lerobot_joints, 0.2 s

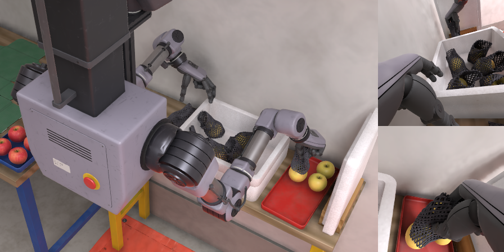R joints 23 4 88 -15 -79 30, 592 -352 125, 0 0 -100, 85 -53 0, 3, tips 14 36 125, 21 54 126, 5 55 125, -11 40 64, -27 38 59. L joints 47 -4 57 45 -95 -52, 614 78 146, -23 -24 -94, -38 92 -14, 90, tips 15 6 125, 25 -99 125, 5 -99 125, -11 -40 66, -27 -37 60. Torso joints 518. Base. Camera -654 -622 1376, 63 36 -69, 52 -85 3
{"right_j1.pos": 23.3, "right_j2.pos": 4.0, "right_j3.pos": 87.9, "right_j4.pos": -14.9, "right_j5.pos": -79.1, "right_j6.pos": 30.0, "right_grip.pos": 4, "right_thumb_x.pos": 14.2, "right_thumb_y.pos": 36.0, "right_thumb_z.pos": 124.8, "right_index_x.pos": 21.0, "right_index_y.pos": 54.2, "right_index_z.pos": 125.5, "right_middle_x.pos": 5.0, "right_middle_y.pos": 54.6, "right_middle_z.pos": 125.4, "right_ring_x.pos": -11.4, "right_ring_y.pos": 40.5, "right_ring_z.pos": 64.4, "right_little_x.pos": -27.1, "right_little_y.pos": 37.8, "right_little_z.pos": 58.7, "left_j1.pos": 47.4, "left_j2.pos": -4.2, "left_j3.pos": 56.5, "left_j4.pos": 44.8, "left_j5.pos": -95.2, "left_j6.pos": -52.0, "left_grip.pos": 94, "left_thumb_x.pos": 14.6, "left_thumb_y.pos": 6.2, "left_thumb_z.pos": 124.8, "left_index_x.pos": 25.3, "left_index_y.pos": -99.5, "left_index_z.pos": 125.4, "left_middle_x.pos": 5.0, "left_middle_y.pos": -99.0, "left_middle_z.pos": 125.4, "left_ring_x.pos": -11.3, "left_ring_y.pos": -39.7, "left_ring_z.pos": 65.9, "left_little_x.pos": -27.0, "left_little_y.pos": -37.5, "left_little_z.pos": 59.8, "t1.pos": 518.3, "forward.pos": 0.0, "left.pos": 0.0, "turn_left.pos": 0.0}

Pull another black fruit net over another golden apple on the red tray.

{"right_j1.pos": 24.1, "right_j2.pos": 4.2, "right_j3.pos": 89.2, "right_j4.pos": -14.6, "right_j5.pos": -81.1, "right_j6.pos": 29.4, "right_grip.pos": 0, "right_thumb_x.pos": 14.8, "right_thumb_y.pos": 38.8, "right_thumb_z.pos": 123.8, "right_index_x.pos": 21.1, "right_index_y.pos": 52.3, "right_index_z.pos": 124.6, "right_middle_x.pos": 5.0, "right_middle_y.pos": 53.5, "right_middle_z.pos": 124.6, "right_ring_x.pos": -11.4, "right_ring_y.pos": 40.5, "right_ring_z.pos": 64.5, "right_little_x.pos": -27.1, "right_little_y.pos": 37.8, "right_little_z.pos": 58.3, "left_j1.pos": 47.9, "left_j2.pos": -5.8, "left_j3.pos": 54.2, "left_j4.pos": 46.4, "left_j5.pos": -93.7, "left_j6.pos": -43.0, "left_grip.pos": 94, "left_thumb_x.pos": 14.7, "left_thumb_y.pos": 6.1, "left_thumb_z.pos": 124.8, "left_index_x.pos": 24.9, "left_index_y.pos": -99.5, "left_index_z.pos": 125.4, "left_middle_x.pos": 5.0, "left_middle_y.pos": -99.2, "left_middle_z.pos": 125.4, "left_ring_x.pos": -11.4, "left_ring_y.pos": -40.1, "left_ring_z.pos": 65.5, "left_little_x.pos": -27.0, "left_little_y.pos": -37.5, "left_little_z.pos": 59.9, "t1.pos": 518.3, "forward.pos": 0.0, "left.pos": 0.0, "turn_left.pos": 0.0}
